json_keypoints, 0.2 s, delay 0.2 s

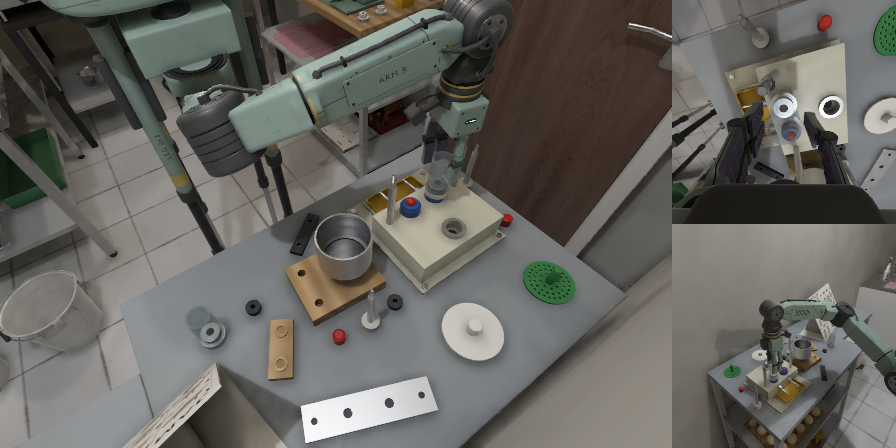R 647 302 150, 0 0 -100, 98 -20 0, 52. Base. Camera 990 -92 609, -56 27 -78, 50 86 -6
{"arm": {"points": [647.2, 301.3, 269.5, 611.8, 308.8, 149.6, 682.1, 294.8, 149.4]}, "base": [0.0, 0.0, 0.000]}

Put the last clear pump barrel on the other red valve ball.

{"arm": {"points": [647.3, 301.1, 281.8, 611.3, 308.9, 161.9, 682.3, 294.7, 161.6]}}
